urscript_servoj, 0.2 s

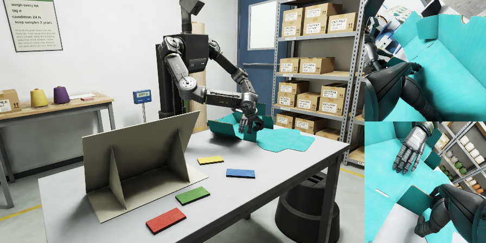R joints 41 26 -51 63 73 -62 -60, 546 -139 848, 0 -10 -100, 22 97 -10, 24, tips 13 14 90, 13 64 91, 5 36 63, -8 34 56, -18 33 50. L joints 40 29 -78 82 75 -39 -43, 428 23 804, 1 -2 -100, -13 99 -2, 81, tips 14 27 95, 20 -109 93, 5 -112 99, -13 -111 92, -33 -104 71. Torso joints 842. Base. Camera 959 -1264 1281, -59 75 -29, 80 60 -5
servoj([0.7209, 0.4504, -0.8923, 1.1069, 1.2816, -1.0803, -1.0532]) # right
rq_move(181) # right
set_thumb([0.013, 0.014, 0.090]) # right
set_index([0.013, 0.064, 0.091]) # right
set_middle([0.005, 0.036, 0.063]) # right
set_ring([-0.008, 0.034, 0.056]) # right
set_little([-0.018, 0.033, 0.050]) # right
servoj([0.6996, 0.5065, -1.3648, 1.4315, 1.3034, -0.6809, -0.7553]) # left
rq_move(0) # left
set_thumb([0.014, 0.027, 0.095]) # left
set_index([0.020, -0.109, 0.093]) # left
set_middle([0.005, -0.112, 0.099]) # left
set_ring([-0.013, -0.111, 0.092]) # left
set_little([-0.033, -0.104, 0.071]) # left
set_torso([0.842])
set_base([0.000, 0.000, 0.0000])

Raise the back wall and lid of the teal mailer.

servoj([0.7245, 0.4464, -0.8919, 1.0969, 1.2841, -1.0818, -1.0585]) # right
rq_move(194) # right
set_thumb([0.013, 0.017, 0.090]) # right
set_index([0.014, 0.059, 0.091]) # right
servoj([0.6932, 0.4919, -1.3675, 1.3937, 1.3213, -0.6776, -0.7853]) # left
set_thumb([0.010, 0.021, 0.098]) # left
set_index([0.020, -0.108, 0.093]) # left
set_middle([0.003, -0.104, 0.104]) # left
set_ring([-0.013, -0.110, 0.092]) # left
set_little([-0.032, -0.103, 0.072]) # left
set_torso([0.841])
set_base([0.000, 0.000, 0.0004])
